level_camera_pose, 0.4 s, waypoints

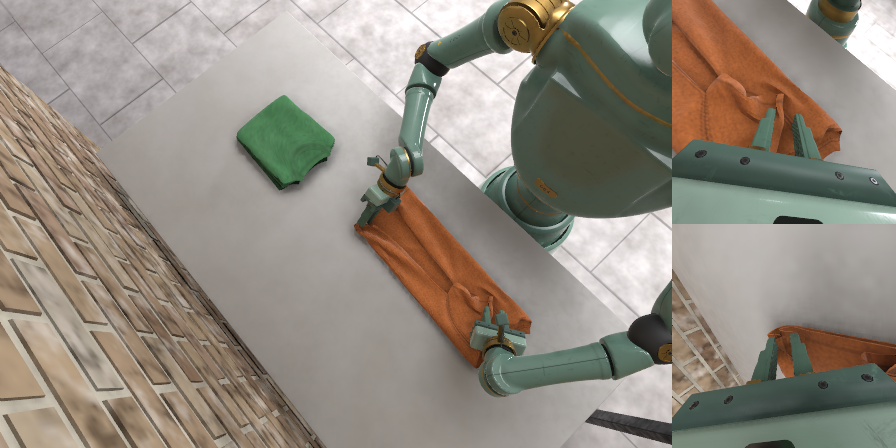R 7 1152 368, -47 76 -44, 60 64 47, 19. L 313 1142 118, 18 72 67, 96 0 -26, 25. Base. Camera 1979, -6 95 30, 100 6 0
R502788342453576456560564547019 L578786280518572567596500474025 B500500500

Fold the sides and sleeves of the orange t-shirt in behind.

R498780349461585464566553553029 L581776276511580559599497486029
